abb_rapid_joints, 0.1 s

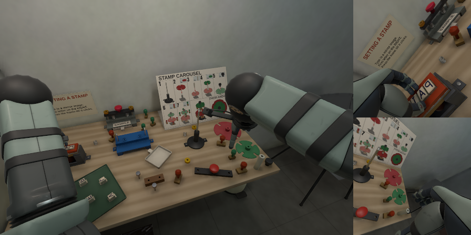R joints 127 -13 74 66 76 -6 -11, 538 99 1101, 0 0 -100, 100 0 0, 81, tips 13 -10 103, 18 89 104, 3 90 105, -11 90 102. L joints 142 47 -73 88 -36 2 -6, 255 721 921, 0 -1 -100, -62 -78 1, 23, tips 13 -22 104, 20 -57 105, 5 -58 105, -8 -34 55. Torso joints 731. Base. Camera 125 51 1475, 65 43 -63, 55 -83 0
T_ROB_R: MoveAbsJ [127.1,-13.0,74.5,65.5,75.8,-6.4,-10.7], vmax, fine, tool0;
T_ROB_R: g_MoveTo 80.6;
T_ROB_R: Set_thumb [12.5,-10.3,103.3];
T_ROB_R: Set_index [17.8,89.0,104.3];
T_ROB_R: Set_middle [3.3,89.6,105.3];
T_ROB_R: Set_ring [-10.6,89.9,102.2];
T_ROB_L: MoveAbsJ [141.8,47.2,-73.4,87.6,-35.6,2.3,-5.8], vmax, fine, tool0;
T_ROB_L: g_MoveTo 23.4;
T_ROB_L: Set_thumb [12.7,-21.7,103.8];
T_ROB_L: Set_index [19.6,-57.4,104.8];
T_ROB_L: Set_middle [4.9,-57.9,104.6];
T_ROB_L: Set_ring [-8.3,-33.9,55.1];
Set_torso [730.6];
Set_base [0.0,0.0,0.0];

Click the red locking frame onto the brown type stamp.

T_ROB_R: MoveAbsJ [127.0,-13.8,74.2,64.3,75.7,-6.8,-11.2], vmax, fine, tool0;
T_ROB_L: MoveAbsJ [140.2,49.3,-71.2,86.4,-34.5,2.8,-6.0], vmax, fine, tool0;
T_ROB_L: g_MoveTo 28.2;
T_ROB_L: Set_thumb [13.1,-19.1,104.4];
T_ROB_L: Set_index [19.5,-59.9,105.7];
T_ROB_L: Set_middle [4.9,-60.1,105.6];
T_ROB_L: Set_ring [-8.4,-33.9,56.1];
Set_base [0.1,-0.1,0.0];
